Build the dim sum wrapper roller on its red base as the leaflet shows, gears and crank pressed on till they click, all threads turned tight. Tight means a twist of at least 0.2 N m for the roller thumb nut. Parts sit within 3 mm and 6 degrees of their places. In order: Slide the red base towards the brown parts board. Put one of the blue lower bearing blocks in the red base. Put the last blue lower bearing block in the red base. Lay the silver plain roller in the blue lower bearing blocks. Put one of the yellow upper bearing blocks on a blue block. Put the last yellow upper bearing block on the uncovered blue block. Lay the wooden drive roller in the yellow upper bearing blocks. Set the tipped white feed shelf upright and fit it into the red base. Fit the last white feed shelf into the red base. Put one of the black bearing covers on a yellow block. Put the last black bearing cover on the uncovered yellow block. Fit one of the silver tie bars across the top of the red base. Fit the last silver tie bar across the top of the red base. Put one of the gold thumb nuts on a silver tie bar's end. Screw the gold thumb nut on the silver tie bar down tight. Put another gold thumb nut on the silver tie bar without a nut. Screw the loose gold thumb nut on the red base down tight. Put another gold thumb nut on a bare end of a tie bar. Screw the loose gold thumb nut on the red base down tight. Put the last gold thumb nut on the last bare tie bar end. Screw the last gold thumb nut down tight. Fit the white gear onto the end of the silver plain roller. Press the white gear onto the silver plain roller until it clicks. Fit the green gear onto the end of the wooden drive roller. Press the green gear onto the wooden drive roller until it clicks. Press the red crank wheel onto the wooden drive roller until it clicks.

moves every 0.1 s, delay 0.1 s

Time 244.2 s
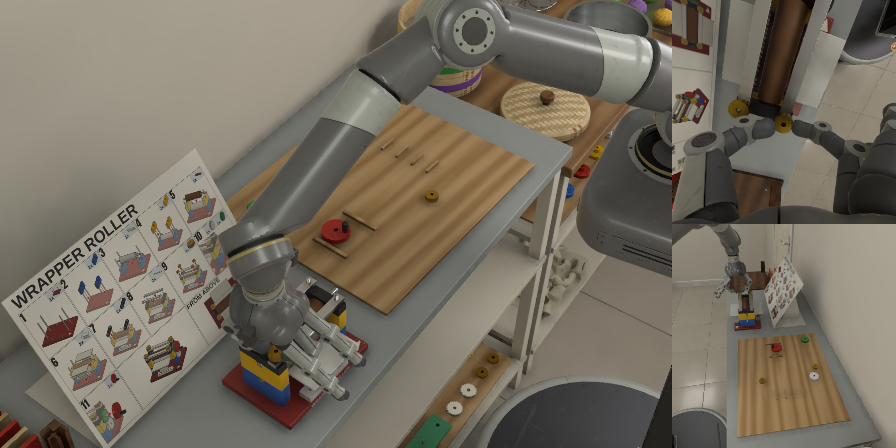C546 R474817487503599511592502460019t500477658i530624657m500520661r470623659e539700533

R500500500502545505500t500507496i500492506m500487493r500491507e512486467
R500499499502552506500t500508496i500492506m500487494r500491507
R499500500502552506500t500507497i500492506m500489495r500492506
R499500500501551506500i500492505m500490496r500492505
R500500500502551506500i500492505r500493504
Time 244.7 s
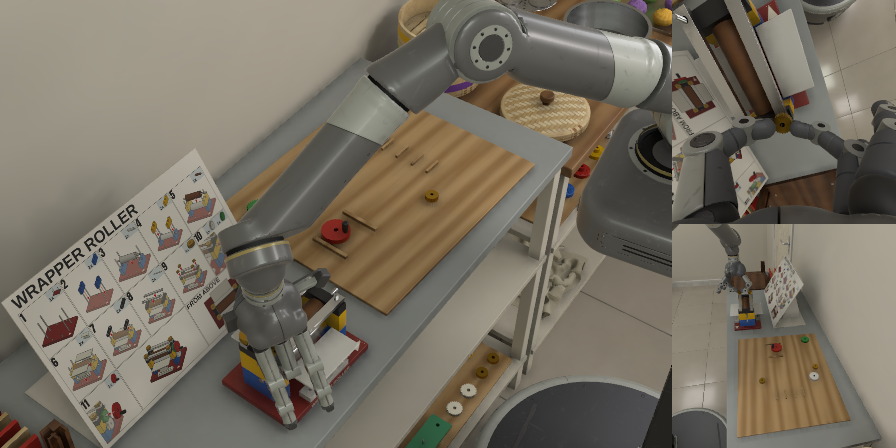C546 R474817487504599512537509408017t500478657i530614665m500518659r470613667e543696522

R500500500502551506500t500509496i500492505m500488495r500494503
R500501500502552506500i500492504r500493504e507497484
R500501500502552506500i500493504r500492504
R500501500502553506500i500493504r500492504
R500501500502554507500
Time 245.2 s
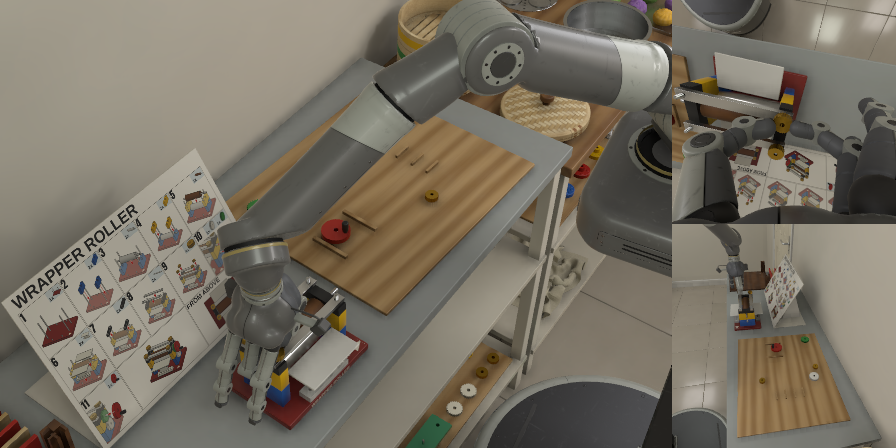C546 R474817488504599512442512419016t500478658i530602672m500517659r470602673e546695515

R500501500502554507500i500494503r500495502
R500501499502553507500
R500501499502553506500
R500501499502554506500
R500501499502554507500
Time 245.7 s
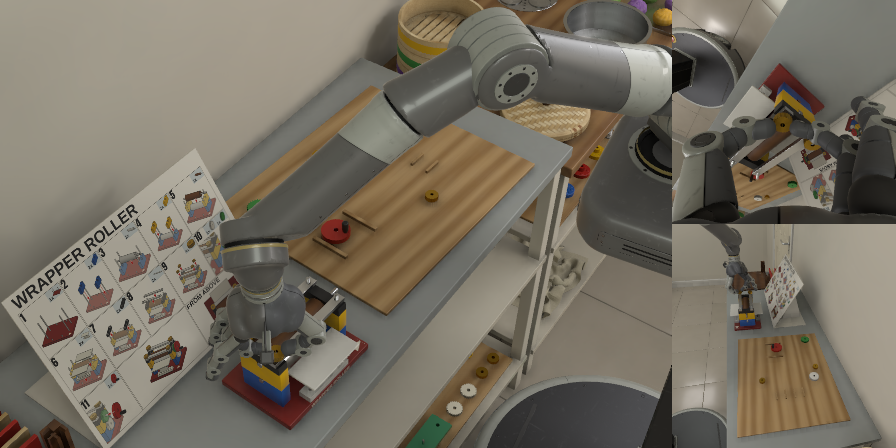C546 R474817488504599511402502519016t500478658i530595676m500517660r470595676e550695505

R500501499502554507500
R499502499502554507500
R499502499502554506500
R499502499503553506500m500487493
R499502499503553506500
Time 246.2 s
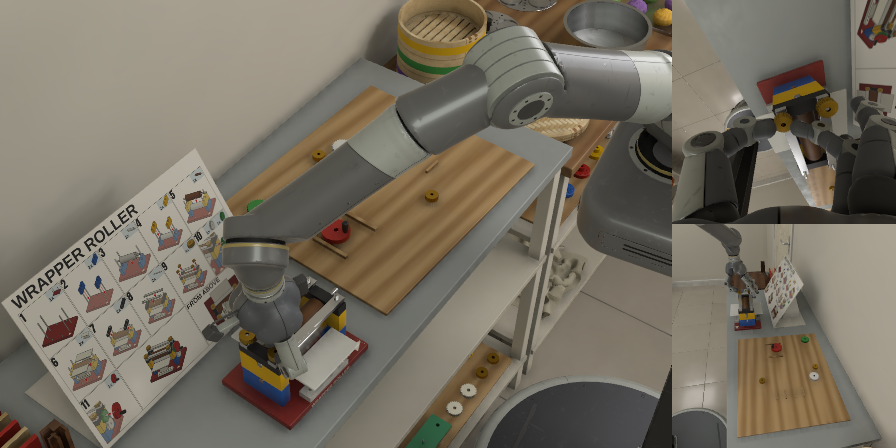C546 R474817488504599511457492590016t500478657i530595676m500518661r470595676e553695499

R499502500503554507500
R499502500502554507500
R499502500502554506500
R500502500502554506500
R500502500503554506500
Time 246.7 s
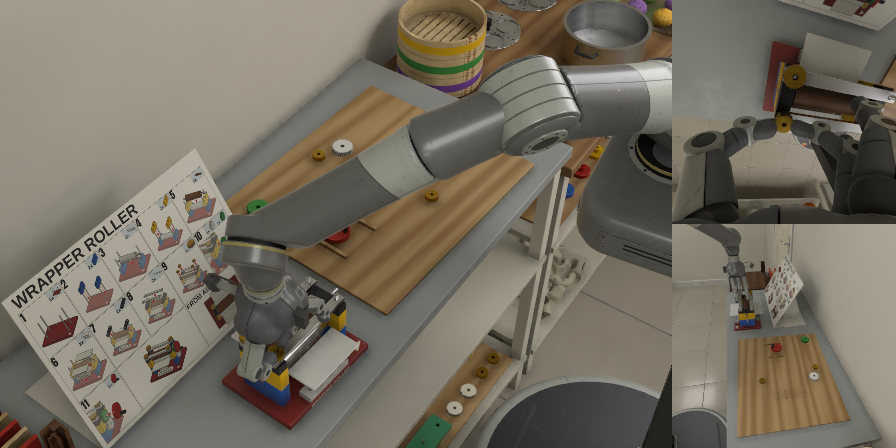C546 R474817488503599511565490576016t500479657i530595676m500519661r470595676e558700487

R500502500503554506500m500485492
R500502500502552506500
R500502500501535504500
R500502500501514501500
hold
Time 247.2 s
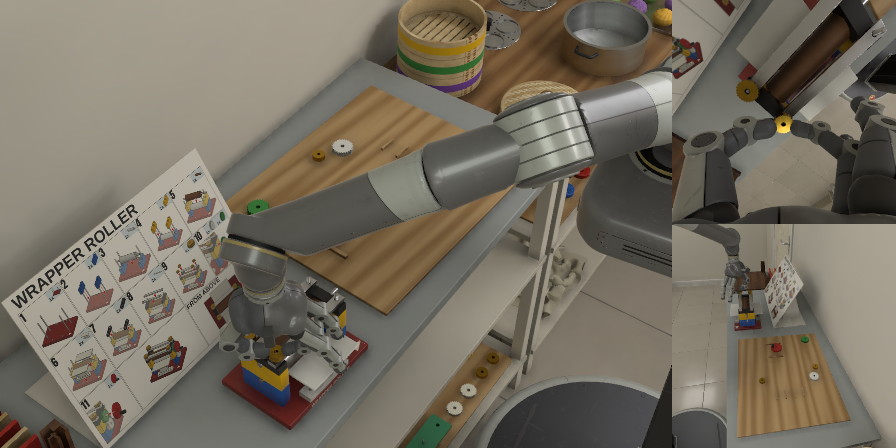C546 R474817488503599511600496502016t500479658i530595676m500518660r470595676e561705481

hold
R500502500500497500500t500505498m500491496
R500502500500492499500t500501500m500498500
R500502500499475497500t500499500m500501500
R500502501499457495500t500497500m500503500
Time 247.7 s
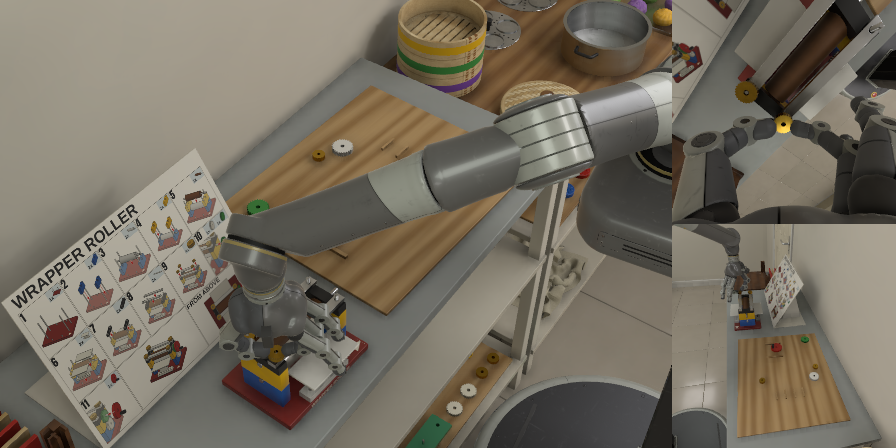C546 R474817488503599511600496507016t500479658i530595676m500518660r470595676e561705481

R500502501499448494500t500495500m500504500
R499501501498447494500
R499500501498447494500m500503500
R500500501498448494500t500499500
R500500500498448494500i500502499r500502499
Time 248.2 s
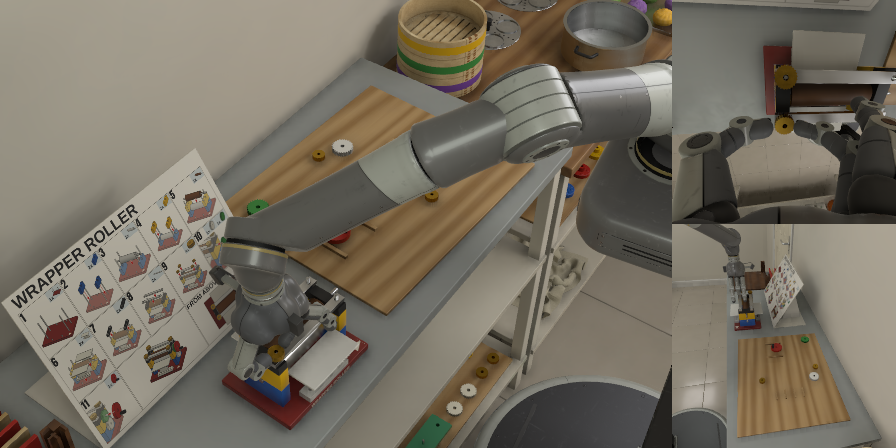C546 R474817488503599512555489583025t500474658i530595676m500522661r470595676e557699489

R499499500498448494500i500514493r500514493
R500500500498449494500t500501500i500520489r500520489
R500500500498449494500i500517490
R500500500498448494500i500516489r500516489
R500500500498448494500i500512491r500512491
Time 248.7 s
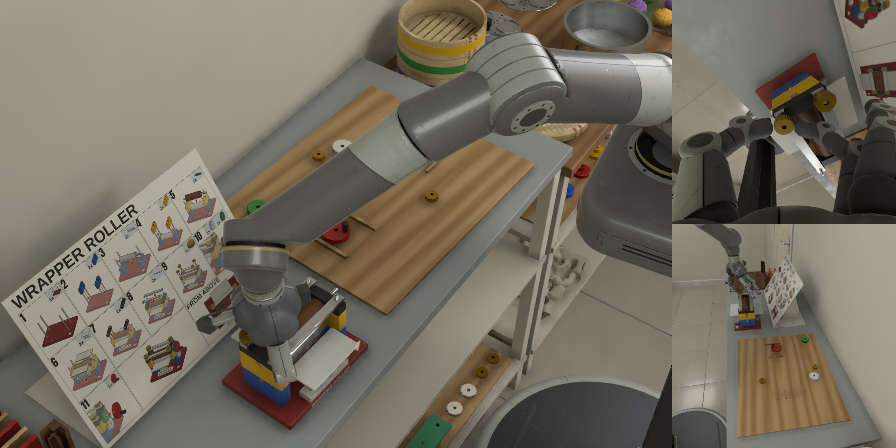C546 R474818488503599512459491591026t500474657i530612667m500524660r470612667e553696498

R500500500499449494500i500509493m500499500r500509493
R500499500499449494500r500505496
R500499500498448493500i500502498
R500500500498448493500
R500501500498449494500
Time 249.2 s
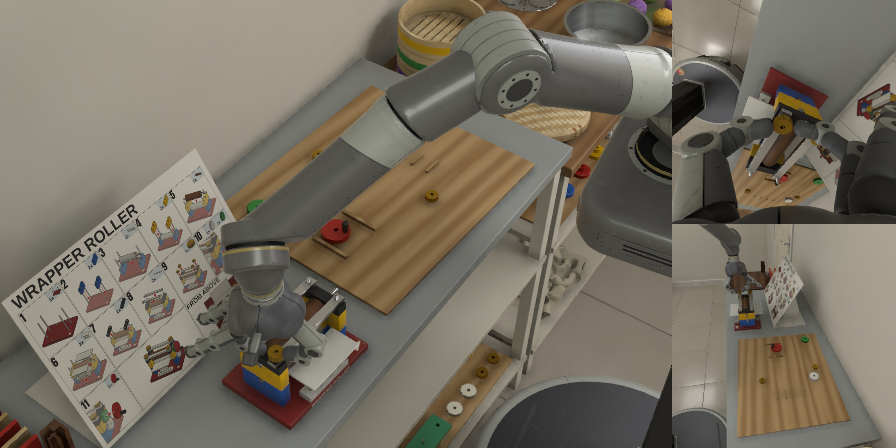C546 R474817488503599512401501515025t500475657i530624658m500523660r470624658e549694507

R501500499498449494500i500502498r500502498
R501499500498449494500
R500500501498448494500
R500500500498448494500
R501500500499449494500
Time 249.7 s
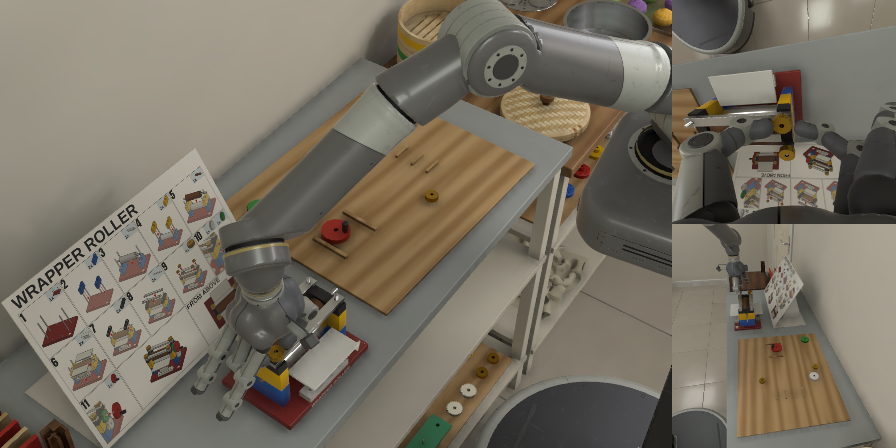C546 R474817487503599511434511425025t500475658i530623659m500523660r470623659e546694515

R501500500499449494500
R501500500498448494500i500503497
R500500500498448494500
R501500501498449494500
R501500501498449494500
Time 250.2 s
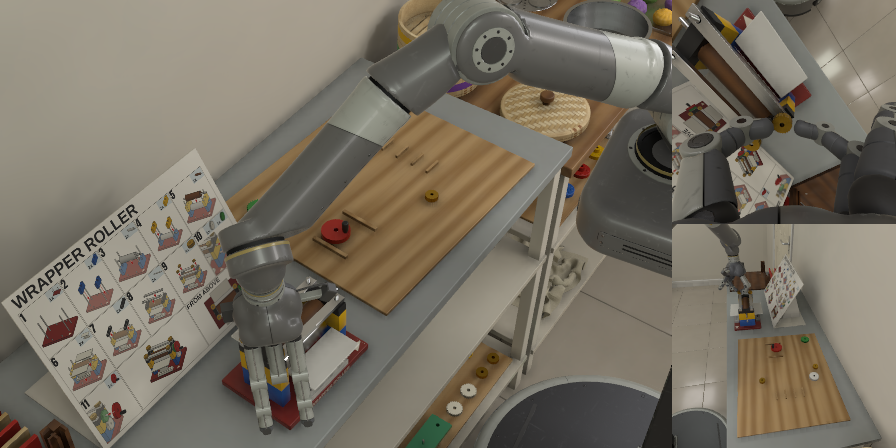C546 R474817487503599511528510405025t500475658i530622659m500523660r470623659e543696522

R500500500499448494500
R500500500499449494500
R500500500498453494500
R500500500499470496500
R500500501
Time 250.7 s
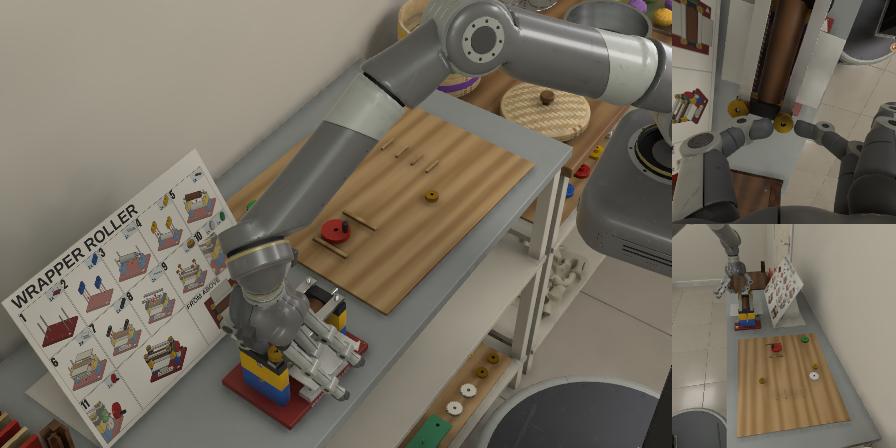C546 R474817487504599512595500469025t500475658i530622659m500523660r470623659e541698528

R501500500500499500500
hold
Rt500503500i500502498m500496499r500502498
R501500500500501500500t500505500m500495499
R502500499500502501500m500495500
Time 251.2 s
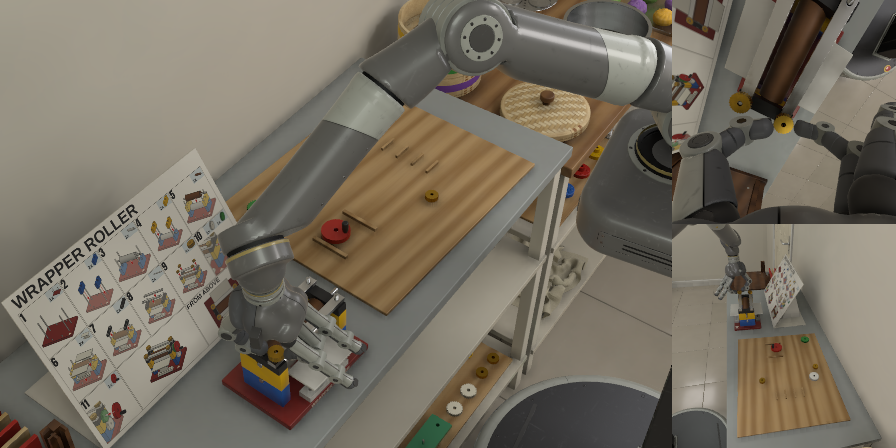C546 R474817488504599512597499477024t500475658i530622659m500522660r470623659e541698528

R501500499500503501500t500499500i500503497m500495500
R501500499500505500500t500501499i500503497m500497498r500502498
R501500499500521502500t500502498i500501499m500496497r500499500
R500500500501539505500t500505498i500499500r500498501
R500500500502549506500i500499501m500497499r500498501
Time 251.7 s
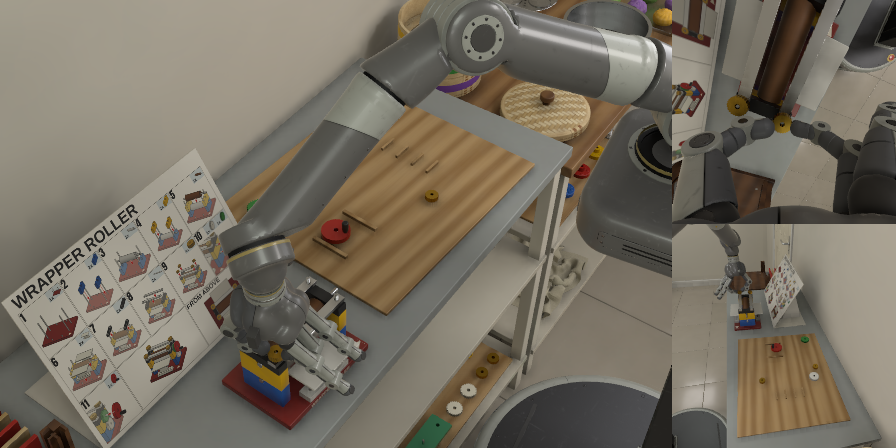C546 R474817487503599511593501462018t500476658i530620661m500518659r470621660e541697527

R501500500502552506500r500501499
R501500500502552506500i500501499r500503498
R501501500502552506500
R501501500501552506500
R501501500501552506500i500499501
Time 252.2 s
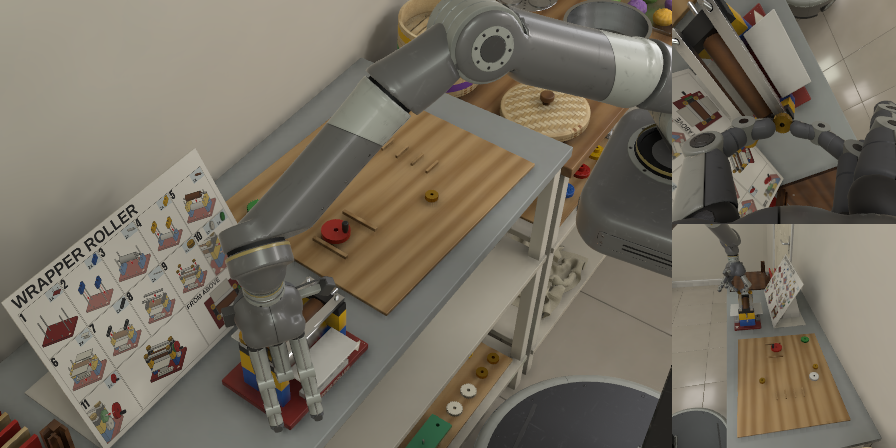C546 R474817487503599512521511403017t500477658i530618663m500518659r470617664e544695521

R501501499502552506500i500497502m500496499e506498483
R501501499502552506500t500504498m500495499r500499501
R502501499501552506500
R502501499501552506500t500505498i500496503m500494498r500497502
R502501499502552506500t500506497i500494504m500492497r500497502
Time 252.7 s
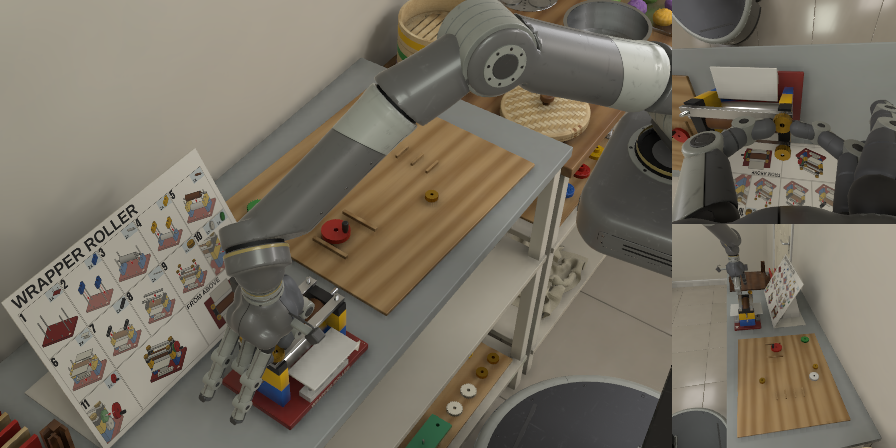C546 R474817488503599511428510431017t500477658i530615665m500518660r470618663e547694514

R501501499502552506500t500507497i500493505m500491496r500497502
R501501499502552506500r500494504
R501501499502552506500t500507497i500495503m500489495r500493505
R501502499502552506500t500507497i500496502m500488494r500492505
R501502499502552506500t500508497i500496502m500487494r500493504
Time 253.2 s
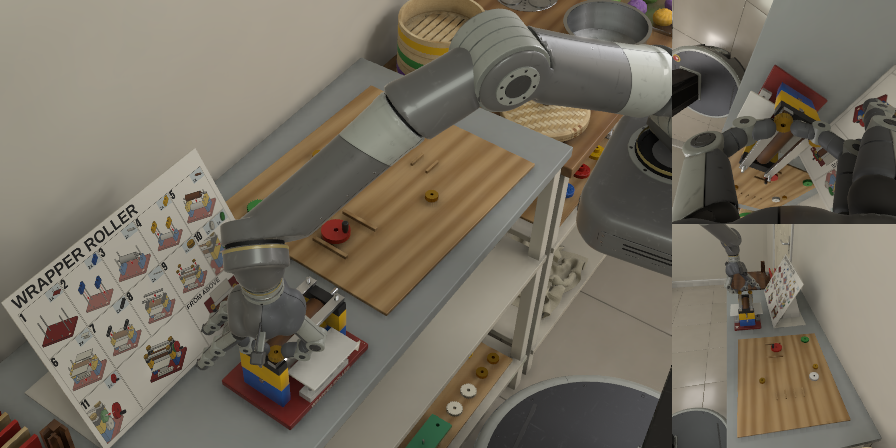C546 R474817488503599512403501523017t500478657i530608670m500518660r470611668e550694506

R501502499502552506500i500495503m500486493r500495503
R501502499502552506500t500508497i500494503r500494503
R501502499502552507500i500494503m500485492r500493503
R501502500502552506500
R501502500502552506500t500507497i500496502r500494503
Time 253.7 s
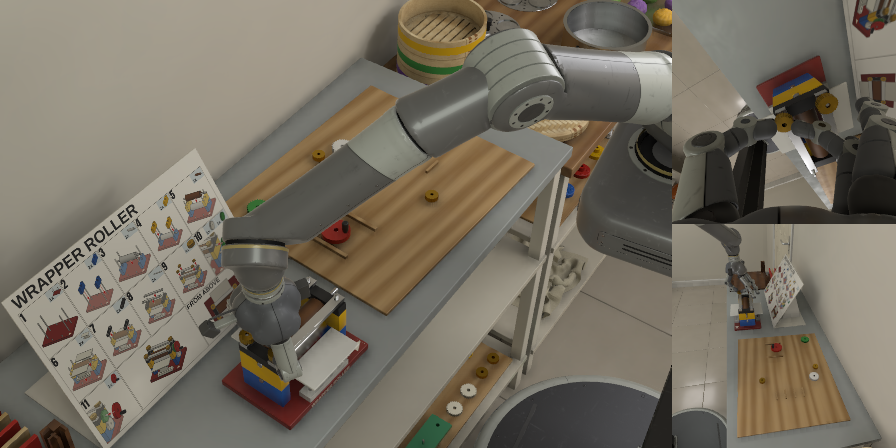C546 R474817488503599511468491594017t500479657i530600674m500519661r470601673e553695498

R501502500503552506500
R502502500503552506500
R502502500502552506500
R502502500502552506500
R502502499502552505500
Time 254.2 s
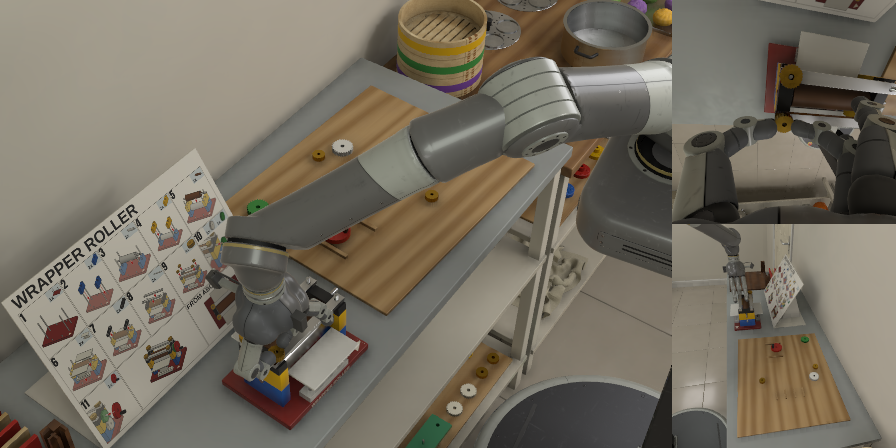C546 R474817488503599511562490578016t500479657i530596676m500519661r470596676e557699489

R502502499502552505500
R502502499502551506500
R502502499502534504500
R501502499501513501500
hold
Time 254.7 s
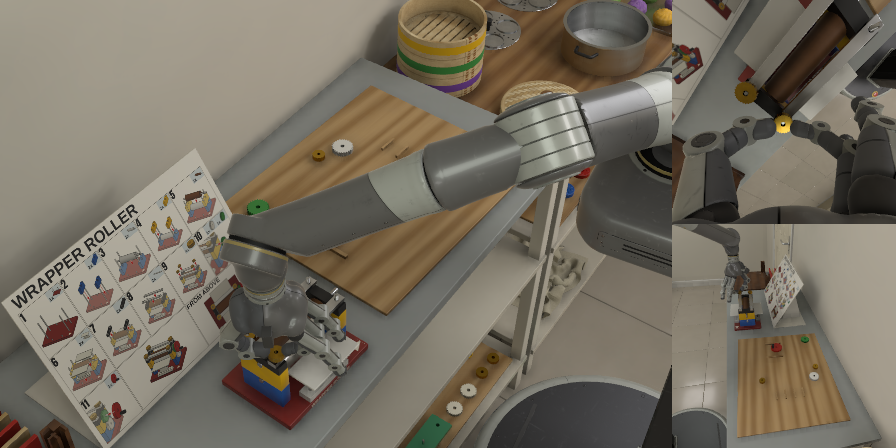C546 R474817488503599512600497500016t500478658i530596676m500518660r470595676e561705481

hold
R501502499500497500500t500505498i500499500m500491496
R501502499500492499500t500501499i500499500m500498499
R501502499499475497500t500499500i500501500m500501500
R501502500498456494500t500497500i500501500m500503500
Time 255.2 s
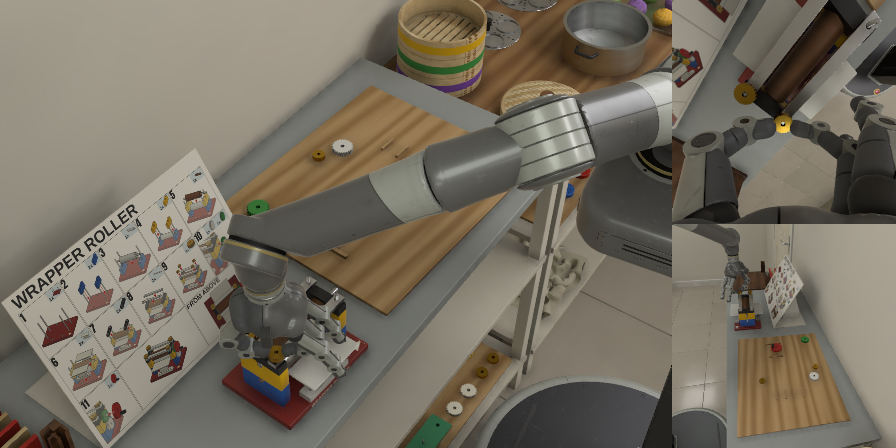C546 R474817488503599512600497502016t500478658i530595676m500518660r470595676e561705481

R501502500498448493500t500496500m500505500
R500502500498447494500t500496500
R500500500498447494500t500497500m500503500
R500499501498447494500t500499500i500502499m500502500r500502499
R499499501498448494500i500515492m500501500r500515492
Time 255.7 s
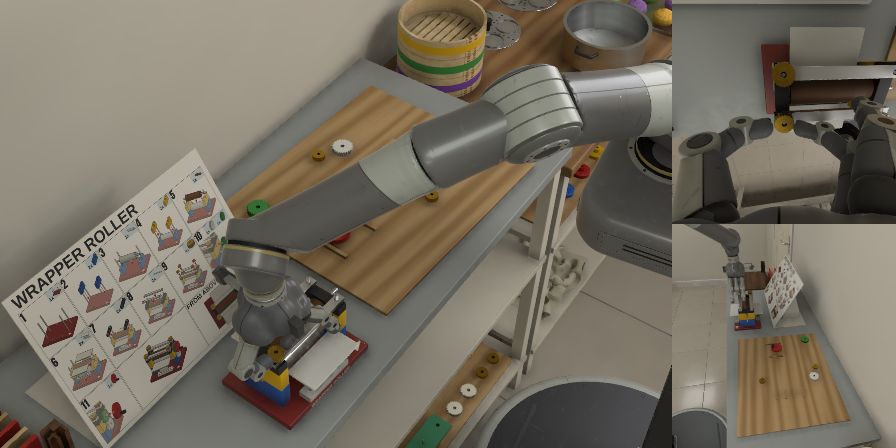C546 R475818487504599512557488581025t500474658i530596676m500522660r470595676e557699489

R499499501498448494500t500501500i500517490r500517491
R500500500498448494500i500516490r500520487
R500500500498448494500i500511492r500514490
R500500500498448494500i500512491r500511491
R500500500498449494500i500510492r500508493
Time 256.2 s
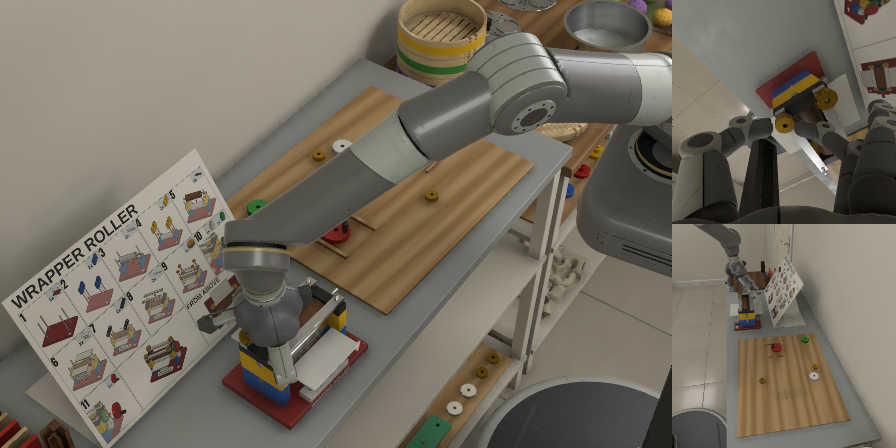C546 R474818488503599512452491587026t500474658i530616664m500523660r470618663e552695500

R500500500498449494500r500505495
R500499500498448494500i500503497
R499499500498448494500r500502499
R500500500498448494500i500501499
R500501500499448494500i500504497e495501511
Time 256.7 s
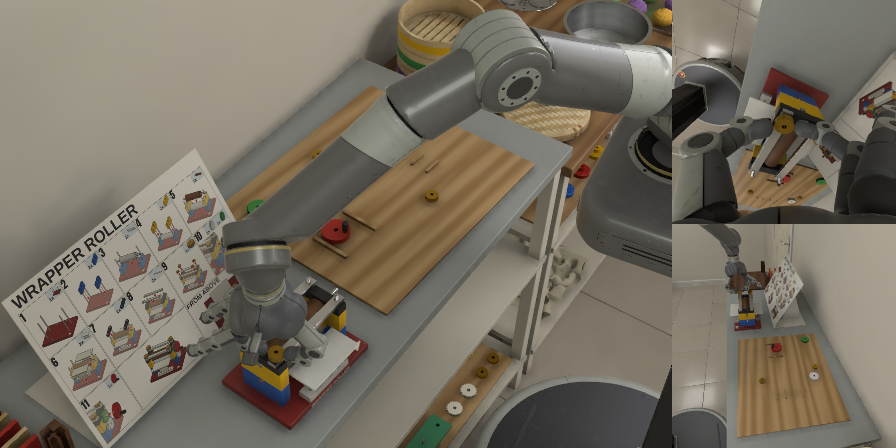C546 R474817487503599511401501517026t500474658i530622659m500523660r470624657e549694507

R501500500499448494500
R501500499498449493500i500502498
R500500500498449493500
R500500500498448494500
R501500500498448494500
